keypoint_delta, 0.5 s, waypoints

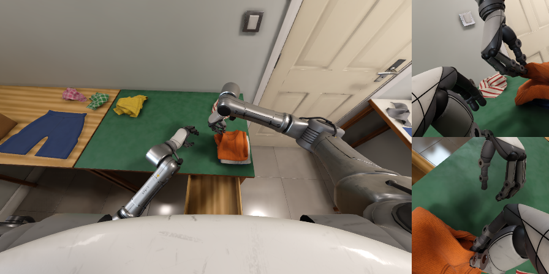R 85 597 436, 43 90 -2, -90 43 4, 0, tips 17 40 135, 25 55 136, 9 57 138, -11 51 132. L -63 625 407, 44 81 38, -30 53 -79, 40, tips 14 -23 134, 24 -79 136, 7 -79 135, -11 -80 131. Base. Head 0 56. Camera 1498, 0 83 56, 100 0 0

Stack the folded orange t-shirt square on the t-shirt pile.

R533481495459520501465511501t506541479i495478489m496483491r500500500 L535519490503499501496494511t500500500r500500500 B500500500
